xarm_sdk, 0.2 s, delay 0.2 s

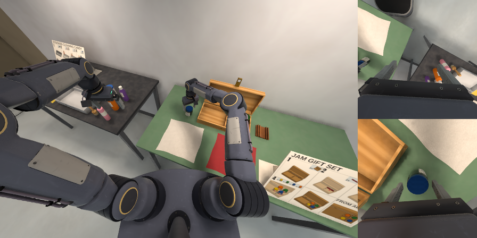R 647 -83 75, 0 0 -100, -38 92 0, 78. L 441 343 332, 12 0 -99, 0 100 0, 110. Base. Head 0 55. Camera 46 1 788, 57 0 -82, 0 -100 0
right.set_servo_cartesian([646.5, -83.1, 75.2, -179.9, -0.1, -157.5])
right.set_gripper_position(600)
left.set_servo_cartesian([440.6, 342.8, 332.3, 179.9, 6.8, 179.9])
left.set_gripper_position(850)
base.move(0.0, 0.0, 0.0)
head.move(-0.1, 55.1)

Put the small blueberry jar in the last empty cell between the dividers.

right.set_servo_cartesian([646.4, -83.5, 62.9, -179.9, 0.0, -157.5])
left.set_servo_cartesian([440.6, 342.9, 332.2, 179.9, 6.8, 179.9])
